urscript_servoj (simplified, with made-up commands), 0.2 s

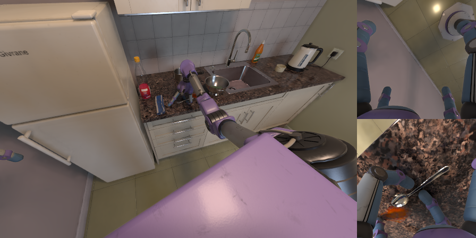R joints 45 19 62 66 -137 46, 692 -455 1, 0 0 -100, 100 -6 0, 20, tips 0 -20 163, 144 0 159, 0 20 163, -144 0 160. L joints -1 137 118 -70 81 -93, 444 406 289, 0 0 -100, 0 -100 0, 195, tips 0 110 179, 110 0 179, 0 -110 179, -110 0 179. Camera 88 -39 617, 57 -33 -75, -50 -87 0
right: servoj([0.7786, 0.3396, 1.0763, 1.1584, -2.3961, 0.8047])
right: rq_move(229)
right: set_thumb([0.000, -0.020, 0.163])
right: set_index([0.144, 0.000, 0.159])
right: set_middle([0.000, 0.020, 0.163])
right: set_ring([-0.144, 0.000, 0.160])
left: servoj([-0.0246, 2.3946, 2.0551, -1.2231, 1.4188, -1.6290])
left: rq_move(0)
left: set_thumb([0.000, 0.110, 0.179])
left: set_index([0.110, 0.000, 0.179])
left: set_middle([0.000, -0.110, 0.179])
left: set_ring([-0.110, 0.000, 0.179])

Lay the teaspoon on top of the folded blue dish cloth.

right: servoj([0.7784, 0.3400, 1.0772, 1.1591, -2.3960, 0.8054])
right: rq_move(242)
right: set_thumb([0.000, -0.015, 0.163])
right: set_index([0.146, 0.000, 0.157])
right: set_middle([0.000, 0.015, 0.163])
right: set_ring([-0.146, 0.000, 0.158])
